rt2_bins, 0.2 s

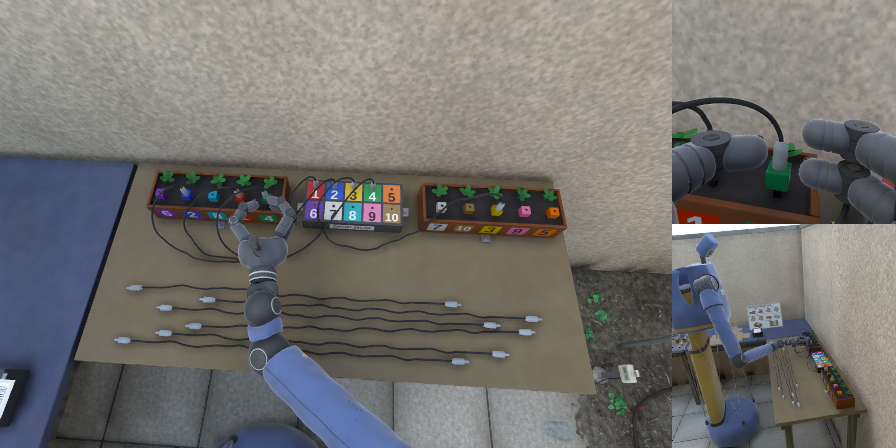R 829 -83 141, 99 11 -4, 11 -99 2, 22, tips 0 -23 159, 15 22 160, -15 22 160. Base. Camera 423 -278 927, 40 2 -91, 2 -100 -1

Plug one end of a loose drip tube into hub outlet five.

0 97 125 145 110 131 142 218 128 128 128 128 128 128 128 128 128 128 128 128
